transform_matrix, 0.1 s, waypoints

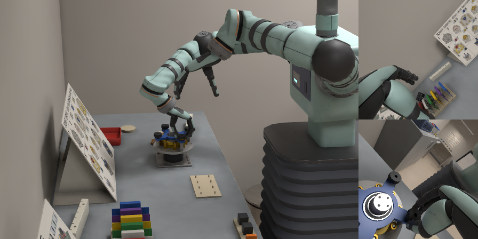R 426 -199 118, 0 -1 -100, -100 -4 0, 19, tips 12 25 104, 18 57 105, 4 56 105. L 437 240 404, 0 0 -100, -100 0 0, 81, tips 13 10 103, 18 -89 104, 3 -90 105. Base. Camera 646 1688 859, -11 -94 -34, -99 11 0
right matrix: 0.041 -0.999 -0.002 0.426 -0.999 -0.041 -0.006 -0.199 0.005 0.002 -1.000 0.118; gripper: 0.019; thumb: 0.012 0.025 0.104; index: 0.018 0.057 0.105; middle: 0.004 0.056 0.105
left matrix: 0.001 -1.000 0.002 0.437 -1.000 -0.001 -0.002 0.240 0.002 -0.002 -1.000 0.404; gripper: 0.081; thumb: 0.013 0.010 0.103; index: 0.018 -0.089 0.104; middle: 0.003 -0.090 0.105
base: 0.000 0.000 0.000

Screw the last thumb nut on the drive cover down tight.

right matrix: -0.216 -0.976 -0.002 0.424 -0.976 0.216 0.000 -0.199 0.001 0.002 -1.000 0.118; gripper: 0.004; thumb: 0.017 0.057 0.088; index: 0.017 0.034 0.096; middle: 0.004 0.043 0.100
left matrix: 0.001 -1.000 -0.001 0.437 -1.000 -0.001 0.000 0.239 0.000 0.001 -1.000 0.404
base: 0.000 0.000 -0.001
